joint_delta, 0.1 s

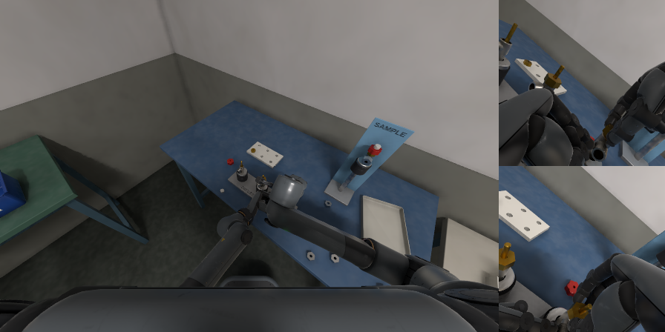R joints 12 38 -54 126 -6 -105 97, 436 -150 123, 0 0 -100, 78 -62 0, 17, tips 16 30 123, 25 63 125, 6 62 124, -14 43 56. L joints -15 8 -43 103 37 -12 40, 427 -115 86, 9 -96 -26, -100 -9 0, 0, tips 23 -43 81, 23 -47 124, 6 -44 75, -13 -40 67. Torso joints 799. Base. Head 0 52. Camera 125 0 697, 62 0 -79, 0 -100 0

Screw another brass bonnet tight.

R500500502502501498499501t500499500i500501500m500501500r500499501 L500500500500499500500500t500500499i500499500m500500500r500500500 B500500500
